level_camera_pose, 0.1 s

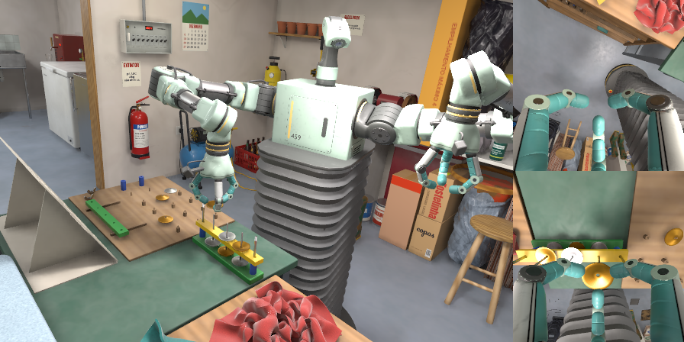R -77 451 885, -1 100 0, -23 0 97, 39, tips 0 -29 133, 24 12 132, -23 12 132. L 423 292 726, 0 100 0, -99 0 -11, 31, tips 0 23 132, 20 -12 133, -20 -12 133. Base. Camera 1410, 3 36 93, 100 -8 0
R481613471499600500477500597039t500500500i500500500m500500500 L606573431500600500401500489031t500500500i500500500m500500500 B500500500

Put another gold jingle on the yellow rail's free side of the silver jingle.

R480617472499600500477500597024i496499498m503499498 L606573432500600500401500489031
